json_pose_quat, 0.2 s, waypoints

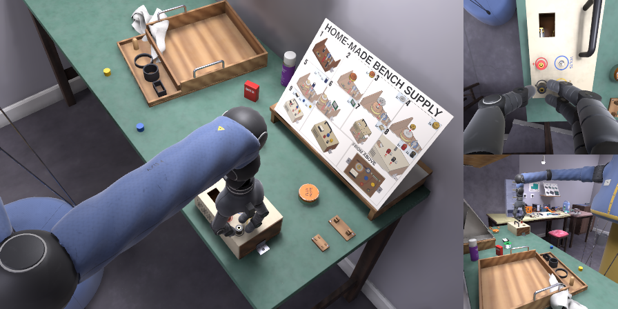R 745 -450 113, -1 0 -100, 95 30 -1, 18, tips 0 -21 177, 15 20 178, -15 20 178. Base. Camera 608 -993 1159, 13 58 -80, 98 -22 0
{"arm": {"position": [0.745, -0.450, 0.113], "rotation": [0.003, -0.591, -0.807, 0.001], "gripper": 0.018, "thumb": [0.000, -0.021, 0.177], "index": [0.015, 0.020, 0.178], "middle": [-0.015, 0.020, 0.178]}, "base": [0.000, 0.000, 0.000]}

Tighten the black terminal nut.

{"arm": {"position": [0.746, -0.450, 0.114], "rotation": [0.003, -0.406, -0.914, 0.001], "thumb": [0.000, -0.021, 0.176]}}
